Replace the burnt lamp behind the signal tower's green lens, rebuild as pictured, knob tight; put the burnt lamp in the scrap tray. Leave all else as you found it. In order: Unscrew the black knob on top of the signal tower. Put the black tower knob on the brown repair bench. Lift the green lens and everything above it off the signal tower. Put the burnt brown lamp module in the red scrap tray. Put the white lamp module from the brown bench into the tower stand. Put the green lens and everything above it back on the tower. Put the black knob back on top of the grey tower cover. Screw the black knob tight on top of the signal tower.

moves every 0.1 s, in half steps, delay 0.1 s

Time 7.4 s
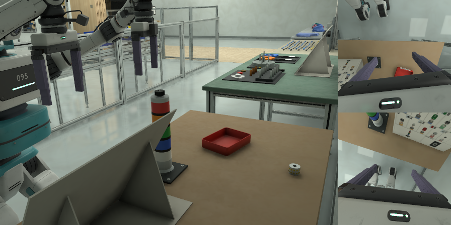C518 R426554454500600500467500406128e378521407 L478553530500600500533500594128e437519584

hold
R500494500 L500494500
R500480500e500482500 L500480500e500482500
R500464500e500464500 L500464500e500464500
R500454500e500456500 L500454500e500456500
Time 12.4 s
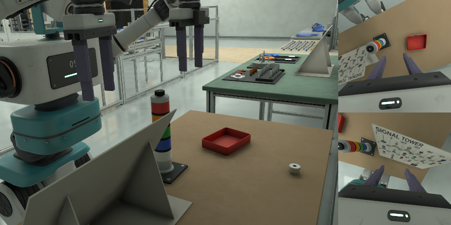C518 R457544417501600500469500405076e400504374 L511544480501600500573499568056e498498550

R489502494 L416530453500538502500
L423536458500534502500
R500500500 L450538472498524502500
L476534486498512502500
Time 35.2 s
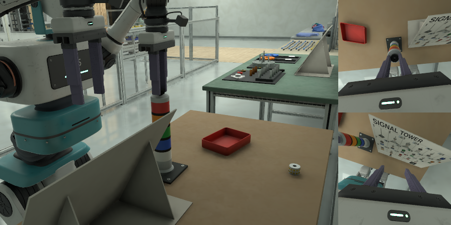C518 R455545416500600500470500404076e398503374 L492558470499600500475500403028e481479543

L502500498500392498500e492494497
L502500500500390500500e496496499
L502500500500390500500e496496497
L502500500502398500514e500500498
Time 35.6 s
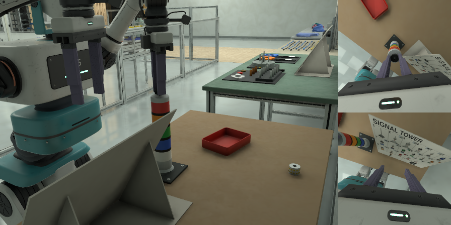C518 R455545416500600500470500404076e398503374 L492558470500600500555500417028e479478543

L502500500502426500507e500502498
L500500500500466500500
L500500500500528500500
L500500500500582500500
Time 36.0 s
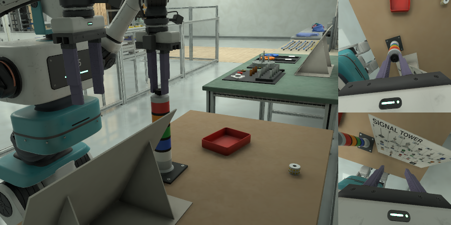C518 R455545416500600500470500404076e398503374 L492557470500600499578500437036e479478543

L502502500500606500500
L502502500500610500500
L500500500500608500500
L500500500500608500500e526526504
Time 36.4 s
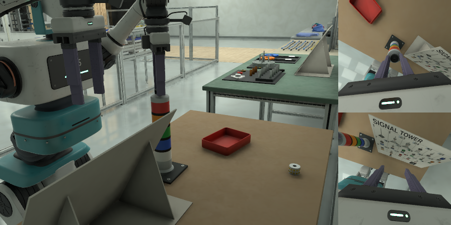C518 R455545416500600500470500404076e398503374 L492558470499600500500500400035e488486544

L500500500498610500500
L500500500498610500500
L500500500500608500500
L500500500500608500500e519524497
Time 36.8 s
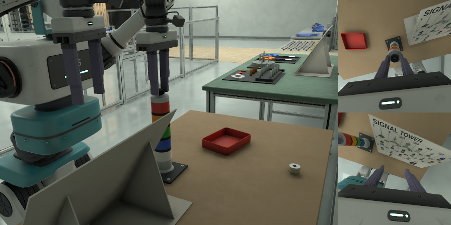C518 R455545416500600500470500404076e398503374 L492558470500600500425500434035e494492545

L500500500500608500500
L500500500500608500500
L500502500500608500500
L500500500500608500500e514524498
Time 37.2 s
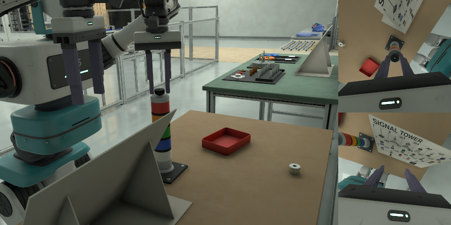C518 R455545416500600500470500404076e398503374 L492558469500600500401500511035e498498544

L498500500500610500500
L500500500500610500500
L500502500500608500500e513524496
L500500500500608500500
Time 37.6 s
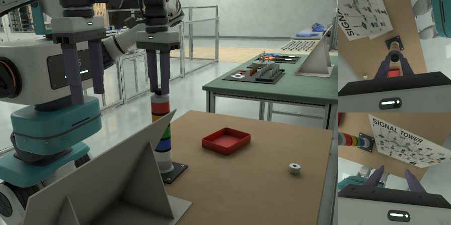C518 R455545416500600500470500404076e398503374 L492558469500600500441500581035e501504543

L500500500500610500500
L500500500500610500500e509520493
L500502500500608500500e505512495
L498500500500608500500e500500498
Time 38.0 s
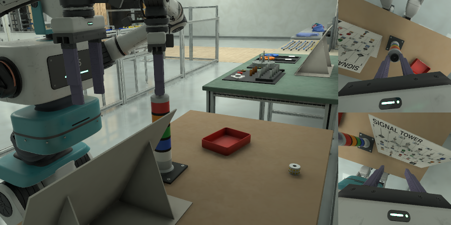C518 R455545416500600500470500404076e398503374 L492558470500600499521501598035e503508542

L500500500500608500500
L500500500500608500500e498496500
L500502500500610500500
L500498500500604498488e503508496
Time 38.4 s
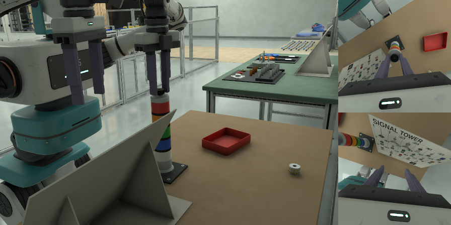C518 R455545416500600500470500404076e398503374 L492558469499600500587501550035e503509542

L500500500500574498500
L500500500500542500500
L500500500500518500500
hold
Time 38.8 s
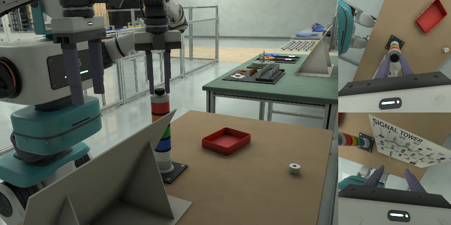C518 R455545416500600500470500404076e398503374 L492558469500600500599500513029e504510541

L500500500500500500500
hold
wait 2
L500500500500456500500
L500500500500410500500
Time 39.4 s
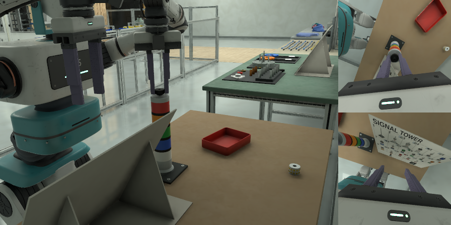C518 R455545416500600500470500404076e398503374 L492558469500600500598500518029e504510541

L500500500500396500500e491474509
L500500500500396500500
L500500500500394500500
L500500500500394500500e487476506
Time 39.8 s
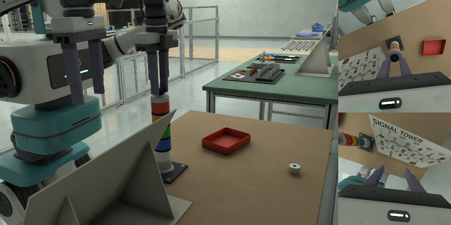C518 R455545416500600500470500404076e398503374 L492558470500600500547500588029e502505543

L500500500500394500500
L500500500500396500500
L500500500500396500500e485472504
L500500500500394500500
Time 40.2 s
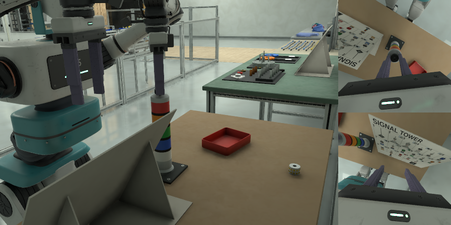C518 R455545416500600500470500404076e398503374 L492558470500600500479500598029e500501544

L500500500500394500500
L500500498500396502500e482474501
L500500498500396500500
L500500498500394500500
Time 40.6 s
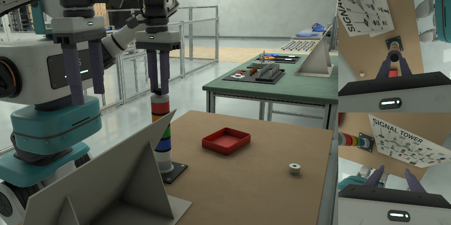C518 R455545416500600500470500404076e398503374 L492558470500600500410500544029e495493545

L500500498500394500500e478472501
L500500498500396500500
L500500498500396500500
L500500498500394500500e472470496
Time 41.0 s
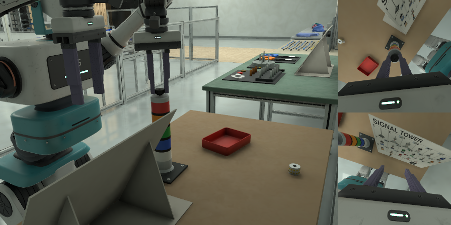C518 R455545416500600500470500404076e398503374 L492557470500600500406500465029e490488545

L500500498500394500500
L500500498500394500500
L500500498500396500500e467470493
L502500498500396500500
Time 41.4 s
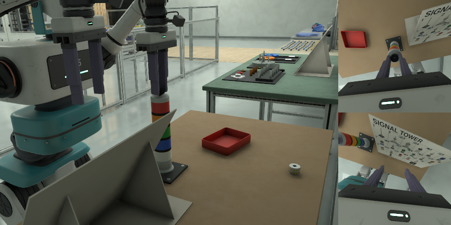C518 R455545416500600500470500404076e398503374 L492557470500600500461500408029e483481544

L502500500500394500500e475478494
L502500500500394500500e486488496
L500500500500396500500e494496497
L500500500500402500500e502502500
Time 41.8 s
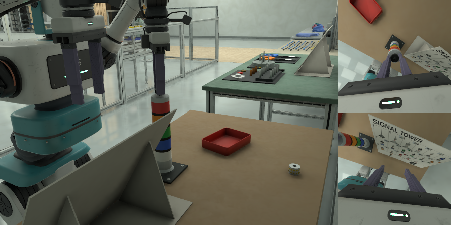C518 R455545416500600500470500404076e398503374 L492557470500600500539500408029e479478543

L500500500500436500500
L500498500502474500500e502502498
L500496500502492500500
L500496500500498500500
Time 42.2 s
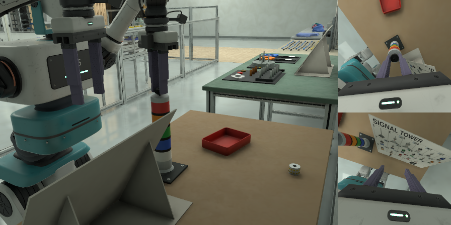C518 R455545416500600500470500404076e398503374 L492557470500600500565500424029e480478543

hold
L500498500
hold
hold
L500486500
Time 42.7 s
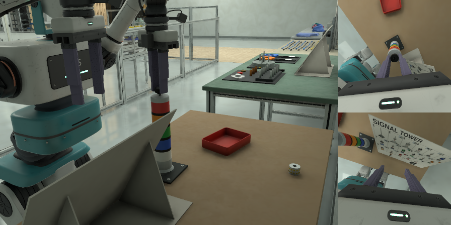C518 R455545416500600500470500404076e398503374 L492557470500600500565500424029e480478543

R502500502 L504470501500502500500
R508500513e506484511 L518456499500508500500
R520500529e513472520 L537454497500516500500
R537500552e537468534 L563480495500526500500
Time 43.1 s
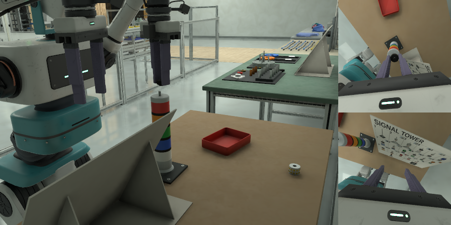C518 R456545418500600500470500404076e399502375 L495549469500600500562500421029e479478543

R550500570e560472543 L586514495500530500500
R559500581e571476553 L590544495500532500500
R560500586e570478559 L580562494500532498500
R558500587e569482565 L570572494500532498500
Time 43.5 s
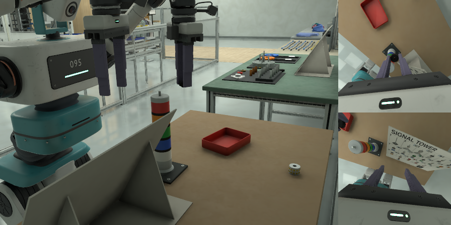C518 R469545436499600500470500404076e415494388 L514556468499600500539501408029e489487538

R558500585e567486569 L562578493498532498500
R558500585e562490574 L555586494498530498500
R558500585500498498500e559494578 L549590497498530498500
R558502585e555500581 L543592496498532498500
